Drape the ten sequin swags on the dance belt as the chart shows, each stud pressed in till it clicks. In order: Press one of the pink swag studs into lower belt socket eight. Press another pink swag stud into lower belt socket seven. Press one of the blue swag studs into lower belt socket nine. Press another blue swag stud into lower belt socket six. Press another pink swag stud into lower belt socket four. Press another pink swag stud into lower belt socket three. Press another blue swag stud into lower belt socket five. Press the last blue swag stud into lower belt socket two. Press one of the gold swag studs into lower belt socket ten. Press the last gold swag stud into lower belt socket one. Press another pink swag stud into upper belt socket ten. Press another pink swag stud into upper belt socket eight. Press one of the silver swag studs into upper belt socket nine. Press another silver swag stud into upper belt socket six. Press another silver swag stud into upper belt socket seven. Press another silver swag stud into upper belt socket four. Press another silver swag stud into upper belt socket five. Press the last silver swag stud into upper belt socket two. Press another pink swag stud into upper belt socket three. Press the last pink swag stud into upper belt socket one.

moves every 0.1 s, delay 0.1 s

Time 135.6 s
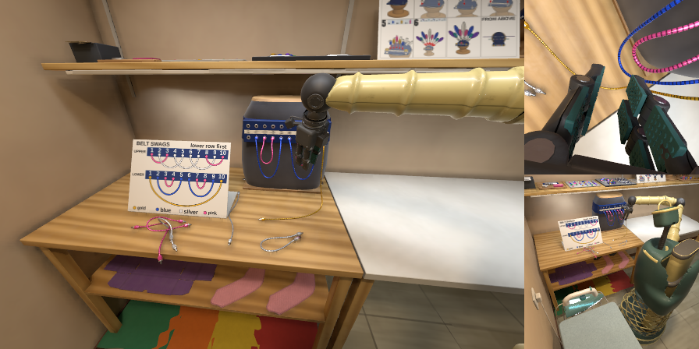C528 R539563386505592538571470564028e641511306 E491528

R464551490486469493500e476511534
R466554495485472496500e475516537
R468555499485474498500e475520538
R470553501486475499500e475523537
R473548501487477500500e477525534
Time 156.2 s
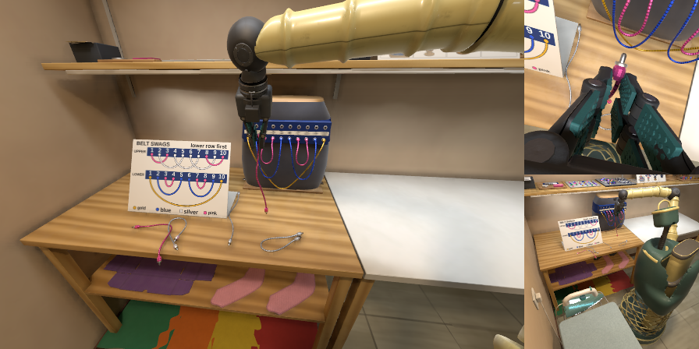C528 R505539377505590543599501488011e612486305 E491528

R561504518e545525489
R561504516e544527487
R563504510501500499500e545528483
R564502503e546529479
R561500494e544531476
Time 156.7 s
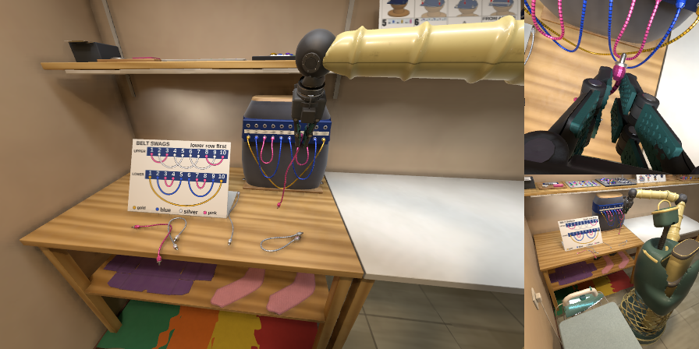C528 R539541385505590544599501488011e638501297 E491528

R556500494500501499500e537530478
R539501519e517518495
R520503546e495504514
R507506553e485497521
R503505544e486497519
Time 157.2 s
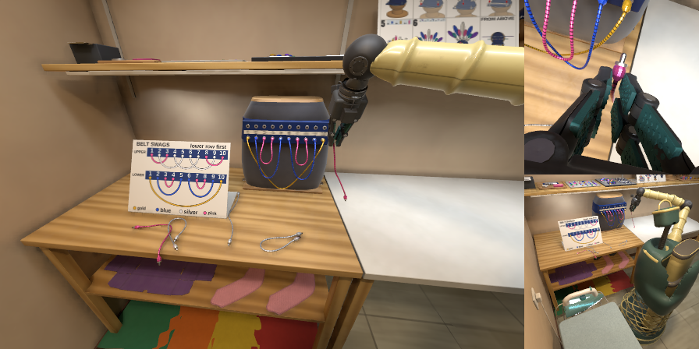C528 R564543393505590544599501488011e651513292 E491528

R503502531e490498514
R502503523e493500510
R500501513
hold
hold
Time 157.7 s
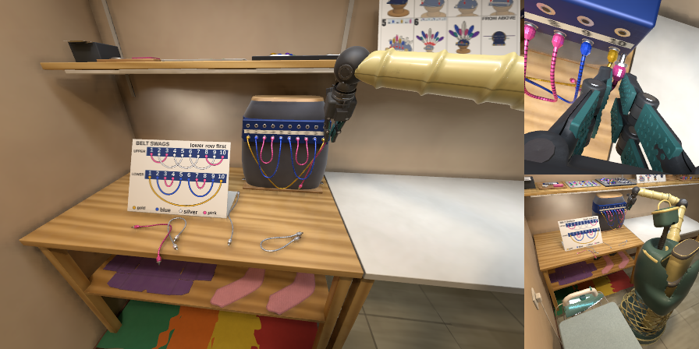C528 R566545408506590544599500487011e647512299 E491528

R499500500
hold
hold
hold
R498499500
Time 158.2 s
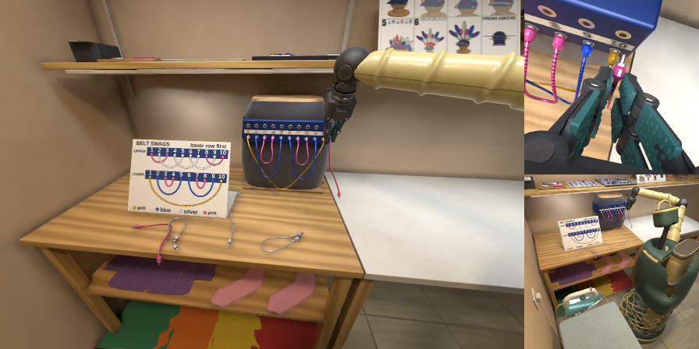C528 R566545409506589544599500487011e647512300 E491528

hold
hold
hold
hold
hold
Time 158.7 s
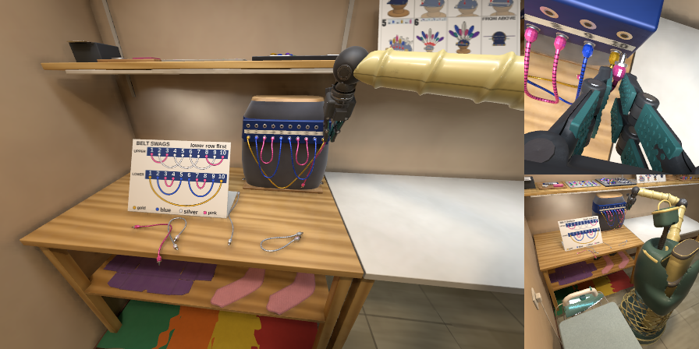C528 R566545409506589544599500487011e646512300 E491528

R498497504501500500507
R497496509501499500500
R497497510
R499499507
R500499503
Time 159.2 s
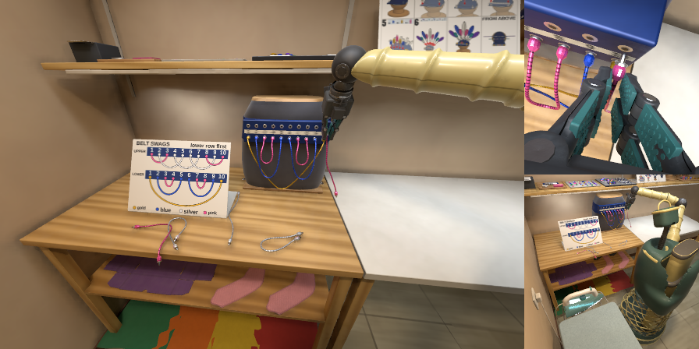C528 R565544412505589545599500488012e645511301 E491528

hold
hold
hold
hold
R500498501
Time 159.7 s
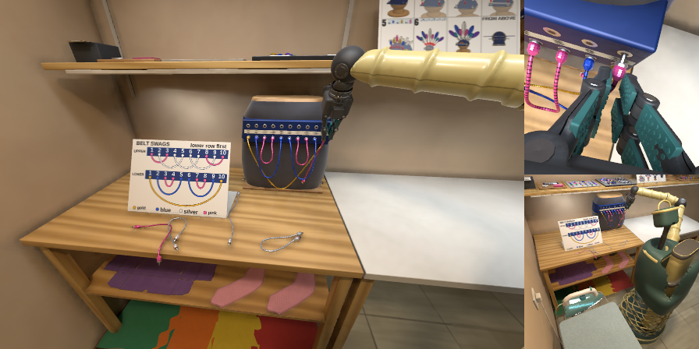C528 R565544413505589545599500488012e644511302 E491528

hold
R500497500
R500496500
R499495500
R499495501
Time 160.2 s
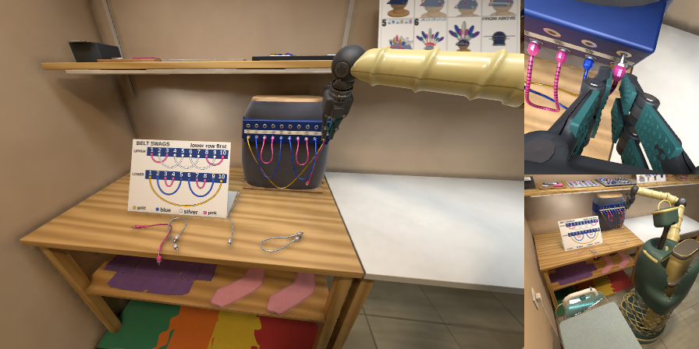C528 R565543413505589545599500488012e644510302 E491528

R499496501
R499498500501500500500
hold
R500499500501500500490
hold
